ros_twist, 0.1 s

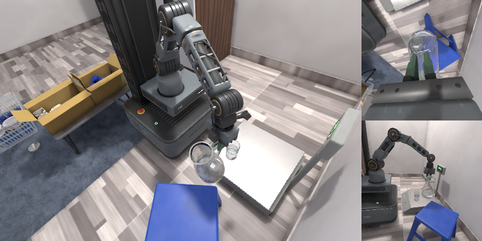R 543 -177 498, 0 -9 -100, 99 -11 1, 13. Camera 742 -488 1044, -53 41 -74, 70 70 -11

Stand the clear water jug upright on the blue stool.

twist: {linear: {x: 0.024, y: -0.233, z: -0.007}, angular: {x: -0.39, y: 0.06, z: -0.01}}
gripper: {position: 0.000}
